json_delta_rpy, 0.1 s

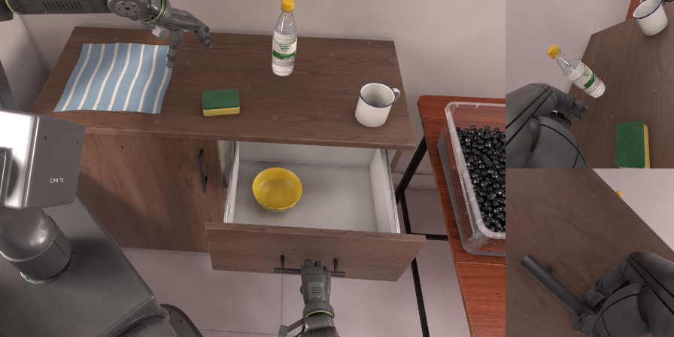R 458 -130 658, 43 48 -77, 49 59 64, 0, tips 13 32 104, 18 45 106, 7 43 104, -11 44 102, -24 45 93. L 481 295 1029, 0 0 -100, -100 0 0, 81, tips 13 10 103, 18 -89 104, 3 -90 105, -11 -90 102, -24 -88 86. Camera 99 -341 1610, 39 44 -81, 75 -66 1

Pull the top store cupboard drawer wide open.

{"right": {"position": {"x": -5.2, "y": -4.9, "z": -0.1}, "rotation": {"roll": -0.4, "pitch": 0.1, "yaw": 0.0}}, "left": {"position": {"x": 0.0, "y": 0.1, "z": 0.0}}}
